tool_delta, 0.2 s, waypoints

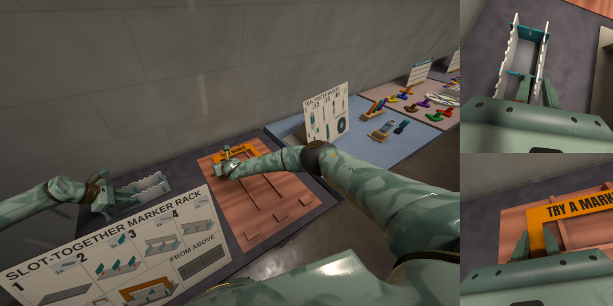R -53 607 497, -36 65 68, 88 0 47, 28. L -396 567 293, 50 80 32, 54 0 -84, 24. Base. Camera 628, 0 73 69, 100 0 0

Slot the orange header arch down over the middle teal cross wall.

R500500500500500500491 L501500499500499500500 B500500500
